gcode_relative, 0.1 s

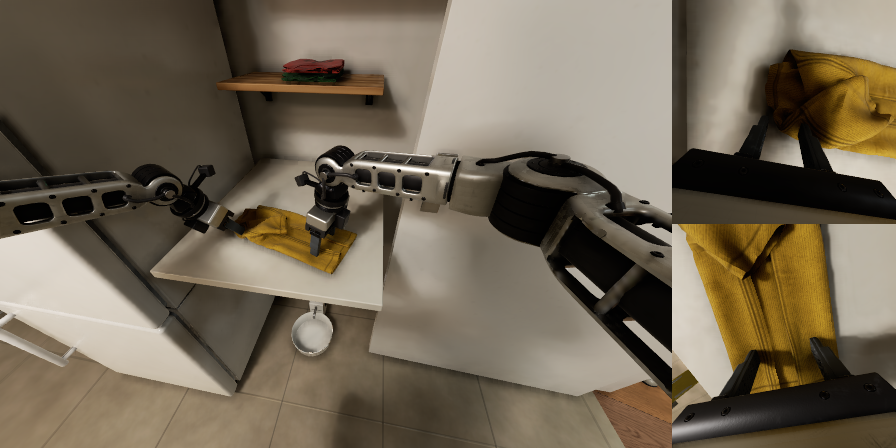R 521 46 878, 8 16 -98, 91 -42 1, 70. L 561 288 880, 45 -21 -87, -42 -91 0, 42. Base. Camera 125 2 1266, 76 2 -65, 3 -100 0

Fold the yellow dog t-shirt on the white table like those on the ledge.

T2 G91 G1 X-0.5 Y0.5 Z0.0 A0.0 B0.0 C0.0 S30.3
